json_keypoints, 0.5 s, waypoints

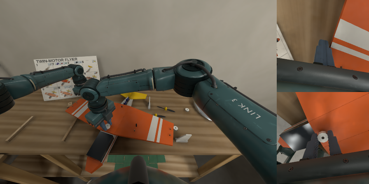R 370 147 98, 1 -3 -100, 87 -50 2, 22. L 591 338 65, 1 0 -100, -99 15 -1, 0. Base. Head 0 38. Camera 116 0 495, 79 0 -62, 0 -100 0
{"right": {"points": [369.5, 150.2, 217.6, 351.8, 157.6, 97.3, 388.6, 136.4, 98.0]}, "left": {"points": [590.7, 337.8, 185.1, 581.6, 339.1, 65.0, 601.4, 336.0, 65.1]}, "base": [0.0, 0.0, 0.000], "head": [0.000, 0.663]}

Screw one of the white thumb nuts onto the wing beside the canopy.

{"right": {"points": [368.8, 150.0, 213.1, 353.6, 156.5, 92.7, 386.3, 137.6, 93.5]}, "left": {"points": [590.4, 337.9, 185.2, 581.3, 339.3, 65.1, 601.6, 336.2, 65.3]}, "base": [0.0, 0.1, 0.000], "head": [-0.003, 0.661]}
